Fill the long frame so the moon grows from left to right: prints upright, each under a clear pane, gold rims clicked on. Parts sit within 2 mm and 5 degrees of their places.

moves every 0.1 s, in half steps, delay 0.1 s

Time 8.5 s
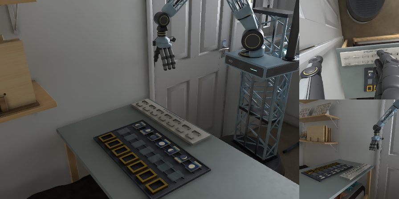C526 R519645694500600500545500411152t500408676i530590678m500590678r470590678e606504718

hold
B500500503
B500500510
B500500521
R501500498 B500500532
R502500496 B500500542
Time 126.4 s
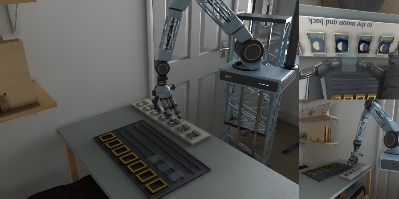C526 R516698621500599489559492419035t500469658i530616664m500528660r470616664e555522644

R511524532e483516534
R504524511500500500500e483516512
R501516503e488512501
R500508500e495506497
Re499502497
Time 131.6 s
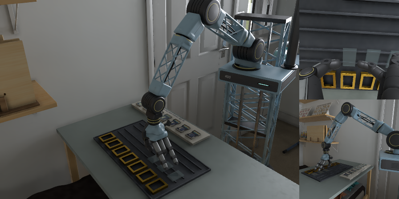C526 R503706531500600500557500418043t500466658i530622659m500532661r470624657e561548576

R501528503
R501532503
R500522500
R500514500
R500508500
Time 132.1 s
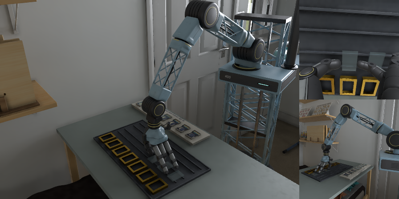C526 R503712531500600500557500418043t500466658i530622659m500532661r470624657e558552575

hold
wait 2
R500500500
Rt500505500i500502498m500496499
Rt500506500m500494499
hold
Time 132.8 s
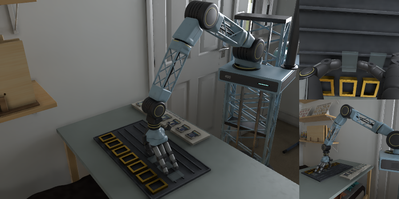C526 R503713531500600500557500418037t500469658i530622660m500530660r470624657e558552575

R500500500t500504500m500495500
Rt500500499i500502498m500498499r500499501
Ri500500499r500496504
Ri500499500r500494505
hold
R500498500
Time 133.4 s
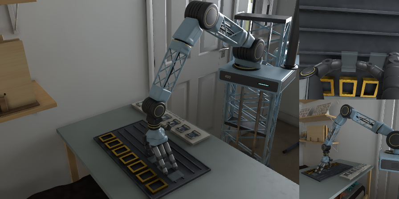C526 R503713531500600500557500418036t500469658i530617664m500528660r470620661e558552575

Rt500502500i500503498r500497502
R500494500
R500492500
R504478511
R510456530
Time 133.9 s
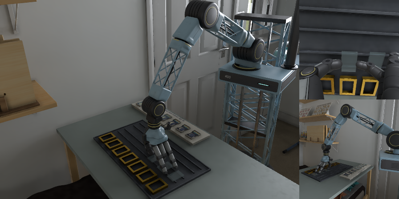C526 R503711531500600500557500418036t500469658i530618663m500528660r470616664e559551575

R519438556497500501500
R531440587
R538454608496500500500
R541470619496498500500
R543482624495498497500e501444583
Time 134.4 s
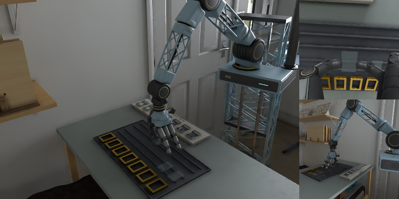C526 R511698555499600496557498418036t500469658i530618663m500528660r470616664e563532593

R543492624495500497500e497456583
R543498624496500498500e492464588
R543500624496500500500e489468593
R544502622496498500500e489474593
R543504620496498498500e492480583
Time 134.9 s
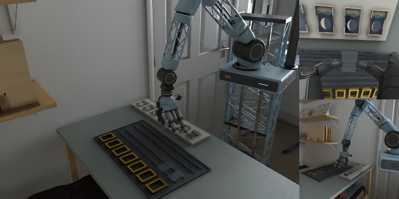C526 R522697587499600491558494419036t500469658i530618663m500528660r470616664e561522617

R540508612496500498500e492486579
R534512602496500498500e487494581
R528520583
R520524555498500499500
R511524528
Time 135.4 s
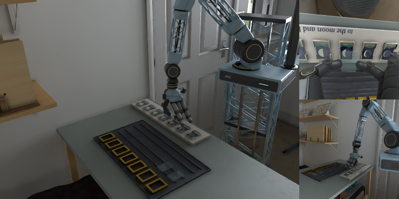C526 R529700610500599489558491419036t500469658i530618663m500528660r470616664e558520633

R505522512
R501516503
hold
hold
hold
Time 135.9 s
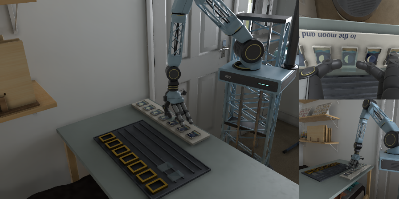C526 R531704612500599488558491419036t500469658i530618663m500528660r470616664e554524637

hold
hold
R503514499
R504526496
R504526497
R503516499
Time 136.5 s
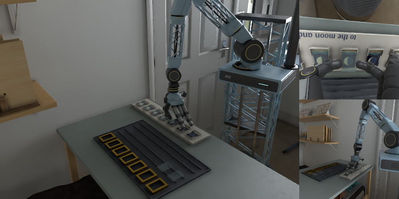C526 R531708612500599488558491419036t500469658i530618663m500528660r470616664e551527636

R503506504
R502502505
R502502505504500496500
R502504501510500494500
R499506497512500495500r500499501
